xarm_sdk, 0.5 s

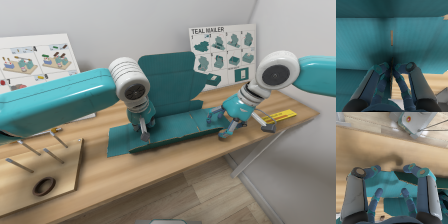R 434 -179 852, 11 23 -97, 21 94 25, 67, tips 0 -40 123, 40 0 123, 0 40 123, -40 0 123. L 442 86 844, 29 1 -96, -85 47 -25, 1, tips 0 8 120, 6 0 123, 0 -6 122, -9 0 122. Base. Head 1 43. Camera 156 1 1170, 73 1 -68, 1 -100 0
right.set_servo_cartesian([433.7, -179.1, 851.9, 165.5, 3.2, 166.5])
right.set_gripper_position(449)
right.move_thumb(0.0, -39.8, 122.9)
right.move_index(40.1, 0.0, 122.9)
right.move_middle(0.0, 40.2, 123.3)
right.move_ring(-39.9, 0.0, 122.9)
left.set_servo_cartesian([441.6, 86.1, 843.6, -165.2, 8.4, -116.9])
left.set_gripper_position(6)
left.move_thumb(0.0, 8.1, 120.1)
left.move_index(5.8, 0.0, 122.6)
left.move_middle(0.0, -6.3, 122.3)
left.move_ring(-8.5, 0.0, 121.9)
base.move(0.0, 0.0, 0.0)
head.move(0.8, 43.2)

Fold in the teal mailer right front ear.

right.set_servo_cartesian([469.8, -147.2, 850.0, 166.1, 4.9, 173.8])
right.set_gripper_position(451)
right.move_thumb(0.0, -40.4, 123.0)
right.move_index(40.8, 0.0, 122.9)
right.move_middle(0.0, 40.6, 123.0)
right.move_ring(-41.0, 0.0, 122.8)
left.set_servo_cartesian([443.5, 87.6, 831.3, -165.8, 8.2, -117.1])
left.set_gripper_position(0)
left.move_thumb(0.0, 2.7, 117.3)
left.move_index(-10.2, 0.0, 112.8)
left.move_middle(0.0, 8.8, 113.3)
left.move_ring(6.5, 0.0, 113.9)
head.move(0.7, 43.2)
